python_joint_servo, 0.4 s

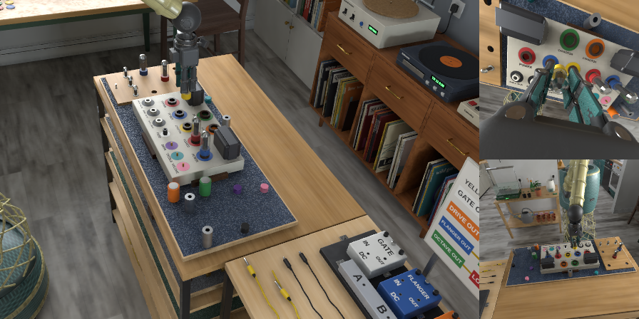R joints 147 5 -32 98 17 -52 -19, 690 -537 206, 1 0 -100, -37 -93 -1, 27. Torso joints 597. Base. Camera -237 -1509 1096, 59 46 -67, 67 -74 8
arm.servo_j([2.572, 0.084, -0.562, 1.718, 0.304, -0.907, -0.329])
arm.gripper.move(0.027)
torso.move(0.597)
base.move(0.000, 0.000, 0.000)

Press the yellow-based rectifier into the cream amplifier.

arm.servo_j([2.546, 0.150, -0.594, 1.761, 0.290, -0.814, -0.392])
arm.gripper.move(0.014)
